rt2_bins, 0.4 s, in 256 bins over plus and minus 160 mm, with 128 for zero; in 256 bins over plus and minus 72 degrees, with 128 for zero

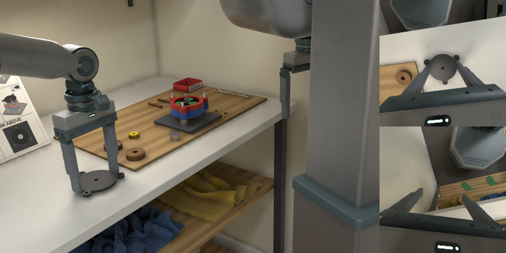R 415 -316 32, 0 0 -100, 0 100 0, 128. L 390 296 18, 0 0 -100, -38 92 0, 91. Base. Camera -481 466 486, 83 -39 -39, -45 -89 -7

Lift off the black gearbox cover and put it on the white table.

0 128 128 128 128 128 128 0 128 128 128 128 128 128 51 128 128 128
